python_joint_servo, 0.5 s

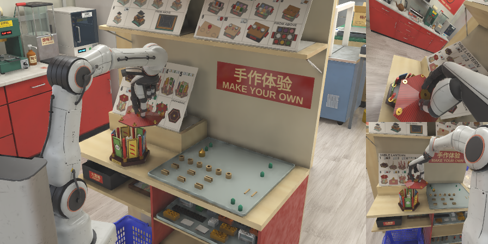R joints 18 8 93 13 71 -84, 626 -57 230, -2 0 -100, 82 58 -2, 29, tips 22 38 176, 33 88 178, 8 90 178, -14 60 80, -31 59 73. Torso joints 453. Base. Camera -814 -572 831, 90 21 -39, 22 -97 0
arm.servo_j([0.309, 0.135, 1.616, 0.228, 1.247, -1.465])
arm.gripper.move(0.029)
arm.move_thumb(0.022, 0.038, 0.176)
arm.move_index(0.033, 0.088, 0.178)
arm.move_middle(0.008, 0.090, 0.178)
arm.move_ring(-0.014, 0.060, 0.080)
arm.move_little(-0.031, 0.059, 0.073)
torso.move(0.453)
base.move(0.000, 0.000, 0.000)

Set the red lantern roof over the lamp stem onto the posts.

arm.servo_j([0.191, 0.132, 1.648, 0.253, 1.187, -1.417])
arm.gripper.move(0.014)
arm.move_thumb(0.022, 0.056, 0.171)
arm.move_index(0.032, 0.080, 0.175)
arm.move_middle(0.009, 0.081, 0.175)
arm.move_ring(-0.014, 0.061, 0.079)
arm.move_little(-0.030, 0.059, 0.073)
